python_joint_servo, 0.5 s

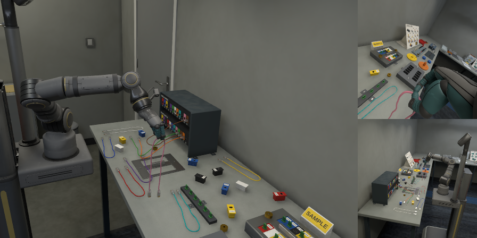R joints 119 51 102 98 97 -71 -98, 348 -403 293, 26 0 -96, 4 -100 1, 0, tips 15 31 90, 16 43 92, 5 38 53. Torso joints 586. Base. Camera -6 -1192 706, 44 82 -36, 89 -45 5
arm.servo_j([2.071, 0.899, 1.777, 1.704, 1.690, -1.242, -1.713])
arm.gripper.move(0.000)
arm.move_thumb(0.015, 0.031, 0.090)
arm.move_index(0.016, 0.043, 0.092)
arm.move_middle(0.005, 0.038, 0.053)
torso.move(0.586)
base.move(0.000, 0.000, 0.000)

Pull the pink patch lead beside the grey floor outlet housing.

arm.servo_j([2.150, 0.855, 1.802, 1.950, 1.656, -1.219, -1.471])
arm.move_thumb(0.016, 0.043, 0.084)
arm.move_index(0.018, 0.031, 0.083)
